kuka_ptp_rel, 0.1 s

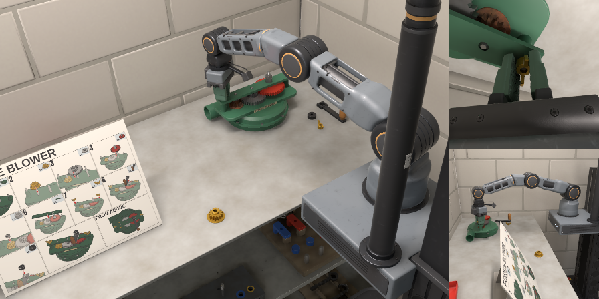R joints -11 67 40 0 74 155, 685 119 131, 1 0 -100, -59 81 -1, 16. Torso joints 583. Base. Camera -553 786 1015, 69 -37 -62, -52 -85 -7

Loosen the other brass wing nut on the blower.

PTP_REL {A1 0.02, A2 -0.04, A3 0.08, A4 0.08, A5 -0.07, A6 -11.81}
GRIP(0.4)
